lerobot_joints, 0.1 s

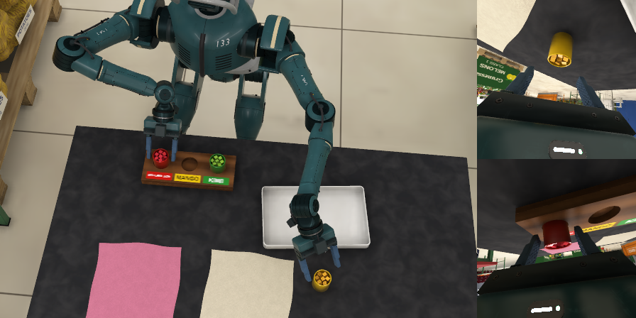R joints 113 28 -114 129 -124 73 -76, 439 -64 56, 64 7 -77, -11 99 -1, 67. L joints 96 37 -96 40 -114 63 -132, 712 492 99, 50 41 -77, -64 77 0, 84. Torso joints 268. Base. Camera 1387 392 1812, -49 -11 -87, -23 97 1
{"right_j1.pos": 112.7, "right_j2.pos": 27.9, "right_j3.pos": -113.5, "right_j4.pos": 129.2, "right_j5.pos": -123.5, "right_j6.pos": 73.0, "right_j7.pos": -76.4, "right_grip.pos": 61, "left_j1.pos": 95.7, "left_j2.pos": 37.1, "left_j3.pos": -95.9, "left_j4.pos": 39.6, "left_j5.pos": -113.9, "left_j6.pos": 63.1, "left_j7.pos": -131.5, "left_grip.pos": 76, "t1.pos": 267.9, "forward.pos": 0.0, "left.pos": 0.0, "turn_left.pos": 0.0}

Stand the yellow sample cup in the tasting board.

{"right_j1.pos": 112.8, "right_j2.pos": 27.9, "right_j3.pos": -113.5, "right_j4.pos": 129.2, "right_j5.pos": -123.4, "right_j6.pos": 73.0, "right_j7.pos": -76.5, "right_grip.pos": 62, "left_j1.pos": 95.7, "left_j2.pos": 37.1, "left_j3.pos": -95.9, "left_j4.pos": 39.6, "left_j5.pos": -113.9, "left_j6.pos": 63.1, "left_j7.pos": -131.6, "left_grip.pos": 76, "t1.pos": 267.9, "forward.pos": 0.0, "left.pos": 0.1, "turn_left.pos": 0.0}
